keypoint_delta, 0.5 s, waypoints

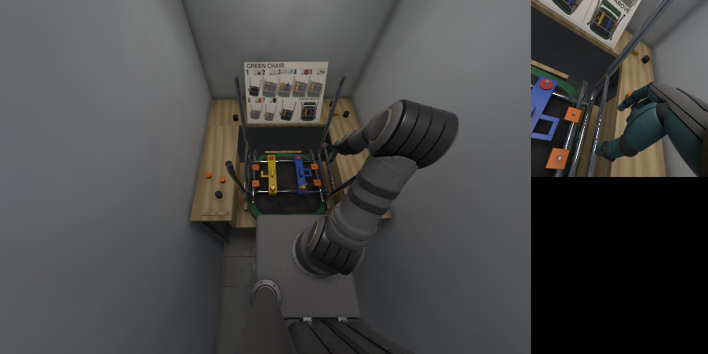R 298 655 456, -11 99 -8, 39 12 91, 38, tips 13 5 104, 12 74 105, 5 37 62. Base. Head 0 62. Camera 913, 0 88 47, 100 0 0

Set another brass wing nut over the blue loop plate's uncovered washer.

R623441452425479526453495504t500500500i500499500m500500500 B500500500
